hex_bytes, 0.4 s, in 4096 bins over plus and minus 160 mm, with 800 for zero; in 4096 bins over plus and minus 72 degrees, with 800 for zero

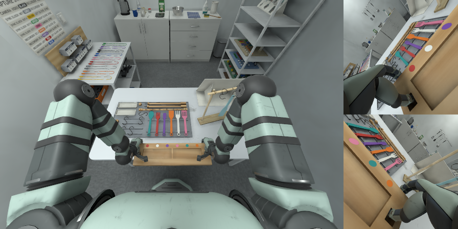R 198 682 231, 0 100 -2, 0 2 100, 46, tips 13 12 105, 20 70 105, 5 70 105, -8 36 47. L -192 682 228, -1 100 -1, 0 -1 -100, 46, tips 13 -12 105, 20 -71 105, 6 -70 105, -9 -36 47. Base. Head 0 55. Camera 807, 0 82 57, 100 0 0

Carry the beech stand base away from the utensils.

8078638428008008009E58008008008008008008008008008008008007FE7A38418048017FF9D880D7FA7F48008008008008008008008008007FE804800800800
